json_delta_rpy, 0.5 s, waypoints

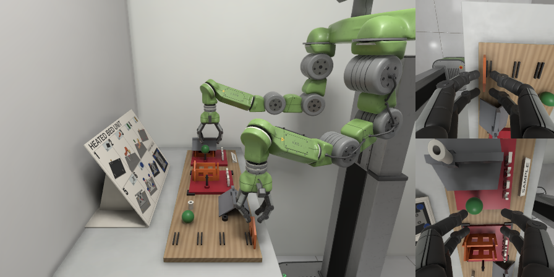R 557 -232 156, 0 0 -100, -100 3 0, 59, tips 18 -38 147, 18 37 147, -18 38 147, -18 -38 147. L 445 323 109, 0 0 -100, 100 -3 0, 17, tips 18 17 147, 18 -17 147, -18 -16 146, -18 16 147. Base. Camera 596 977 582, -2 -94 -33, -100 2 -1

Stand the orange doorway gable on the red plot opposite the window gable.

{"right": {"position": {"x": 0.0, "y": 0.2, "z": 0.0}, "thumb": {"thumb_x": 0.0, "thumb_y": -0.2, "thumb_z": 0.0}, "index": {"index_x": 0.0, "index_y": 0.4, "index_z": 0.0}, "middle": {"middle_x": 0.0, "middle_y": 0.4, "middle_z": 0.0}, "ring": {"ring_x": 0.0, "ring_y": -0.1, "ring_z": -0.1}}, "left": {"position": {"x": -0.6, "y": 0.1, "z": -21.0}, "rotation": {"roll": 0.0, "pitch": 0.1, "yaw": 0.5}, "grip": 0.10, "thumb": {"thumb_x": 0.0, "thumb_y": -3.0, "thumb_z": 0.0}, "index": {"index_x": 0.0, "index_y": 4.0, "index_z": 0.0}, "middle": {"middle_x": 0.0, "middle_y": 2.0, "middle_z": 1.0}, "ring": {"ring_x": 0.0, "ring_y": -4.0, "ring_z": 0.0}}}
